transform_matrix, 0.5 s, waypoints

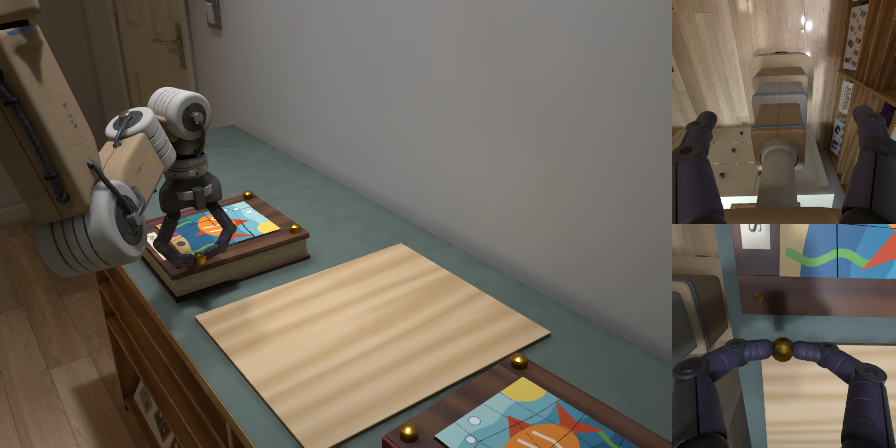R 167 -520 73, -1 0 -100, -2 -100 0, 15, tips 0 -17 130, 0 14 130. L 282 -31 330, 0 0 -100, 0 -100 0, 126, tips 0 75 146, 0 -74 147. Base. Camera -675 -233 551, 76 -48 -44, -55 -84 -3
right matrix: 1.000 -0.018 -0.007 0.167 -0.018 -1.000 -0.001 -0.520 -0.007 0.001 -1.000 0.073; gripper: 0.015; thumb: 0.000 -0.017 0.130; index: 0.000 0.014 0.130
left matrix: 1.000 0.000 -0.002 0.282 0.000 -1.000 0.002 -0.031 -0.002 -0.002 -1.000 0.330; gripper: 0.126; thumb: 0.000 0.075 0.146; index: 0.000 -0.074 0.147
base: 0.000 0.000 0.000

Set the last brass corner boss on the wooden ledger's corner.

right matrix: 1.000 -0.018 -0.001 0.207 -0.018 -1.000 0.002 -0.497 -0.001 -0.002 -1.000 0.073; gripper: 0.000; thumb: 0.000 -0.013 0.128; index: 0.000 0.009 0.127
left matrix: 1.000 0.000 -0.002 0.282 0.000 -1.000 0.002 -0.030 -0.002 -0.002 -1.000 0.330
